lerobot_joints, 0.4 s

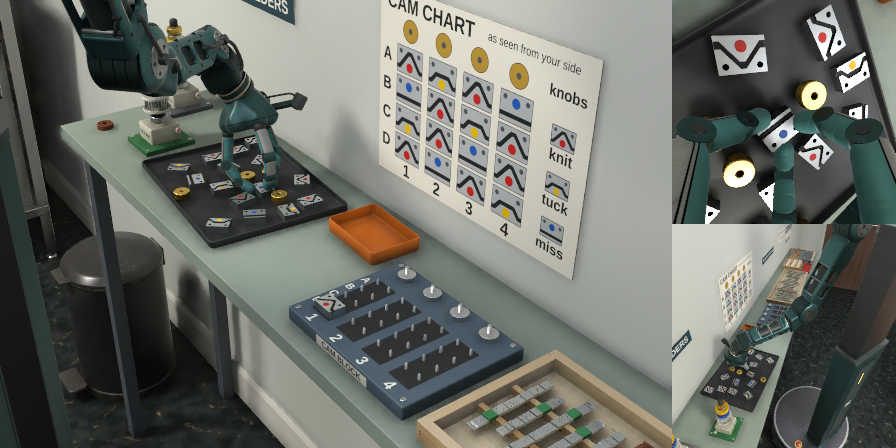R joints -80 19 62 -29 -60 -161, 235 370 24, 23 -35 -91, -47 -86 21, 25, tips 0 -22 152, 16 9 150, -19 11 152. Torso joints 824. Base. Camera 462 -976 729, -7 86 -50, 100 7 -1
{"j1.pos": -80.0, "j2.pos": 18.8, "j3.pos": 61.8, "j4.pos": -29.1, "j5.pos": -60.4, "j6.pos": -161.3, "grip.pos": 17, "thumb_x.pos": 0.0, "thumb_y.pos": -22.0, "thumb_z.pos": 151.8, "index_x.pos": 15.8, "index_y.pos": 9.1, "index_z.pos": 150.3, "middle_x.pos": -19.4, "middle_y.pos": 11.2, "middle_z.pos": 151.9, "t1.pos": 823.6, "forward.pos": 0.0, "left.pos": 0.0, "turn_left.pos": 0.0}

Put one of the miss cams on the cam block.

{"j1.pos": -80.1, "j2.pos": 17.5, "j3.pos": 68.7, "j4.pos": -27.7, "j5.pos": -65.4, "j6.pos": -164.3, "grip.pos": 9, "thumb_x.pos": 0.0, "thumb_y.pos": -17.5, "thumb_z.pos": 150.5, "index_x.pos": 12.9, "index_y.pos": 7.7, "index_z.pos": 149.4, "middle_x.pos": -12.5, "middle_y.pos": 7.7, "middle_z.pos": 149.4, "t1.pos": 823.6, "forward.pos": -0.3, "left.pos": 0.0, "turn_left.pos": 0.0}
